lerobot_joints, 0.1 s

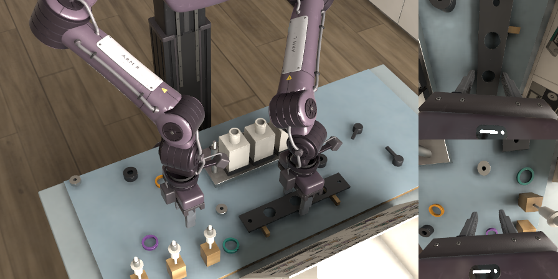R joints 101 41 -128 84 -60 11 -136, 534 -286 920, 0 0 -100, 100 -1 0, 45. L joints 83 -19 -132 26 -63 31 56, 595 -33 887, 0 0 -100, 100 0 0, 57. Torso joints 807. Base. Camera 1178 -545 1933, -60 30 -74, 45 89 -1
{"right_j1.pos": 100.7, "right_j2.pos": 40.9, "right_j3.pos": -127.8, "right_j4.pos": 83.9, "right_j5.pos": -59.9, "right_j6.pos": 11.1, "right_j7.pos": -136.4, "right_grip.pos": 41, "left_j1.pos": 83.0, "left_j2.pos": -19.4, "left_j3.pos": -131.7, "left_j4.pos": 26.3, "left_j5.pos": -63.2, "left_j6.pos": 30.6, "left_j7.pos": 55.7, "left_grip.pos": 52, "t1.pos": 807.5, "forward.pos": 0.0, "left.pos": 0.0, "turn_left.pos": 0.0}

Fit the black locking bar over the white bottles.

{"right_j1.pos": 100.7, "right_j2.pos": 40.9, "right_j3.pos": -127.8, "right_j4.pos": 83.9, "right_j5.pos": -59.9, "right_j6.pos": 11.1, "right_j7.pos": -136.4, "right_grip.pos": 41, "left_j1.pos": 81.9, "left_j2.pos": -21.6, "left_j3.pos": -135.5, "left_j4.pos": 22.7, "left_j5.pos": -62.9, "left_j6.pos": 34.5, "left_j7.pos": 55.3, "left_grip.pos": 33, "t1.pos": 807.4, "forward.pos": 0.0, "left.pos": 0.0, "turn_left.pos": 0.0}
